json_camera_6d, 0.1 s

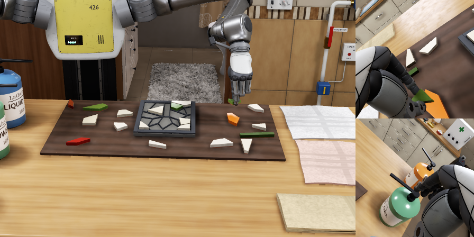R -529 -253 1466, -1 90 43, 13 43 -89, 104, tips 9 -10 133, 25 112 135, 7 113 135, -11 113 131. L 184 -61 1635, -1 90 43, -7 -43 90, 5, tips 16 -35 134, 17 -64 135, 7 -47 72, -11 -44 64. Base. Camera 733, 1 -90 -43
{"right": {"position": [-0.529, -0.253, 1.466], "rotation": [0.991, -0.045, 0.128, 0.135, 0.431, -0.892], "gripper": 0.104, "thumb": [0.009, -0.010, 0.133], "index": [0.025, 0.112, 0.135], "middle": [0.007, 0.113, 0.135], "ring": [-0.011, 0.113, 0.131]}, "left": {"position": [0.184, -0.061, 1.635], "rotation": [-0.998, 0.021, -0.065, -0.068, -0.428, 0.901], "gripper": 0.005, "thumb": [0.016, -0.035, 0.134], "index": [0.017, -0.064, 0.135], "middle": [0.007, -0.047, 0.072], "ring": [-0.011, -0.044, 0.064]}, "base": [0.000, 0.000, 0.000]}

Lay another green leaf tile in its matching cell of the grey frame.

{"right": {"position": [-0.529, -0.252, 1.466], "rotation": [0.991, -0.046, 0.127, 0.135, 0.431, -0.892], "gripper": 0.104, "thumb": [0.009, -0.010, 0.133], "index": [0.025, 0.112, 0.135], "middle": [0.007, 0.113, 0.135], "ring": [-0.011, 0.113, 0.131]}, "left": {"position": [0.125, -0.068, 1.643], "rotation": [-0.949, -0.148, 0.279, 0.316, -0.405, 0.858], "gripper": 0.000, "thumb": [0.016, -0.044, 0.132], "index": [0.018, -0.056, 0.133], "middle": [0.007, -0.048, 0.069], "ring": [-0.011, -0.045, 0.062]}, "base": [0.000, 0.000, 0.000]}
